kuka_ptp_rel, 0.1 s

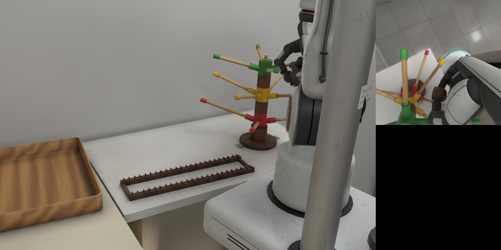R joints 51 2 114 -18 75 91, 397 -340 246, 61 18 -77, -75 -18 -64, 14, tips 24 42 154, 25 90 156, 9 64 89, -14 60 80, -31 60 73. Torso joints 539. Base. Camera -327 658 617, 70 -59 -40, -64 -77 2

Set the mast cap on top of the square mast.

PTP_REL {A1 -1.60, A2 -0.32, A3 -0.61, A4 -3.37, A5 -0.24, A6 -2.10}
GRIP(0.2)
